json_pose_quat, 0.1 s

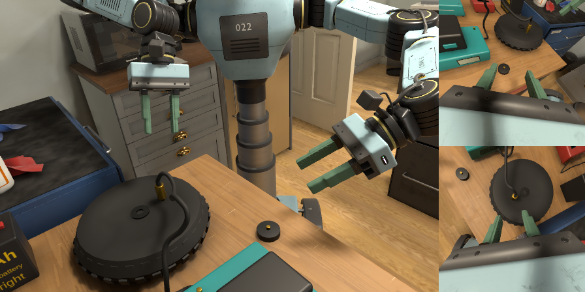R 562 -133 1077, 48 1 -88, 49 -83 25, 42. L 633 145 1015, 17 -86 -48, -98 -20 1, 60. Camera 1097 93 1356, -84 -18 -51, -14 98 -11
{"right": {"position": [0.562, -0.133, 1.077], "rotation": [0.065, 0.928, 0.280, 0.238], "gripper": 0.042}, "left": {"position": [0.633, 0.145, 1.015], "rotation": [0.326, 0.667, -0.543, 0.394], "gripper": 0.060}}

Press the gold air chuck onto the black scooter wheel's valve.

{"right": {"position": [0.553, -0.134, 1.091], "rotation": [0.065, 0.929, 0.279, 0.235]}}
